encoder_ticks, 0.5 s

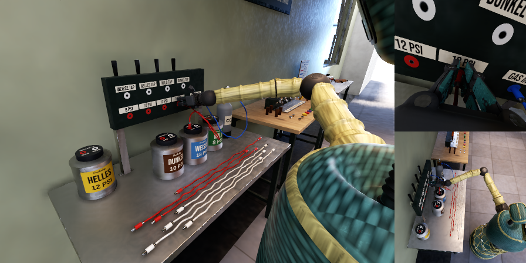R joints 122 52 52 93 26 27 89, 1012 -370 346, 97 8 -24, 9 -100 0, 14. Torso joints 501. Base. Camera 81 315 638, 69 -61 -39, -66 -75 0
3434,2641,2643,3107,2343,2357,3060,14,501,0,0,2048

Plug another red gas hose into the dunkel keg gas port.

3439,2645,2642,3114,2344,2359,3058,32,501,0,0,2047
